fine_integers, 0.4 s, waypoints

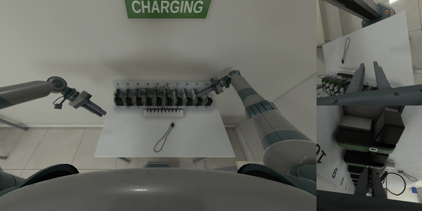R 693 -334 133, 1 71 -70, -100 1 -1, 11. L 457 353 220, -15 -55 -82, 0 83 -55, 28. Base. Head 0 56. Camera 127 1 806, 56 0 -83, 0 -100 0
69319,-33436,13255,-17493,17570,7217,1078,45683,35273,21965,-628,-28667,8653,2788,0,0,0,-16,9767

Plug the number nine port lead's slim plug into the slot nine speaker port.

69288,-33369,12123,-17523,17616,7206,0,45696,35284,21944,-625,-28665,8643,2788,-2,-3,2,-12,9759
